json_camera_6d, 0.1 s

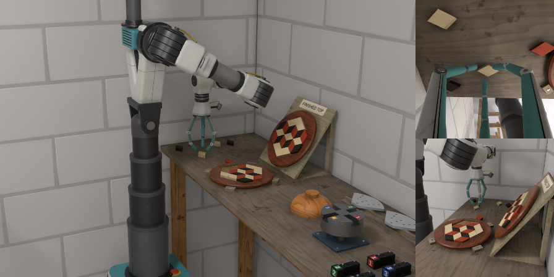R -24 37 2391, 0 95 31, -7 31 -95, 43, tips 0 -28 200, 24 14 199, -24 14 199. Base. Camera 1596, 0 -95 -30
{"arm": {"position": [-0.024, 0.037, 2.391], "rotation": [0.998, 0.022, -0.067, -0.070, 0.307, -0.949], "gripper": 0.043, "thumb": [0.000, -0.028, 0.200], "index": [0.024, 0.014, 0.199], "middle": [-0.024, 0.014, 0.199]}, "base": [0.000, 0.000, 0.000]}

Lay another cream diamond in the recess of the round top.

{"arm": {"position": [-0.024, 0.056, 2.397], "rotation": [0.997, 0.022, -0.067, -0.071, 0.306, -0.949], "gripper": 0.043, "thumb": [0.000, -0.028, 0.200], "index": [0.024, 0.014, 0.199], "middle": [-0.024, 0.014, 0.199]}, "base": [0.000, 0.000, 0.000]}
